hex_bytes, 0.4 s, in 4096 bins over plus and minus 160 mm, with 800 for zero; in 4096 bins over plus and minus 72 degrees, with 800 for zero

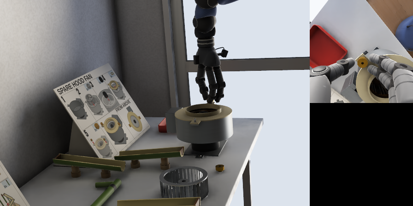R 152 458 1768, 0 100 1, 41 1 -91, 32, tips 0 -28 177, 15 27 178, -15 27 178. Base. Camera 1412, -2 26 97, 100 9 0

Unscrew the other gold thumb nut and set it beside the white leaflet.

8168098007FC803C92C9F800800800800800800800800800800800800
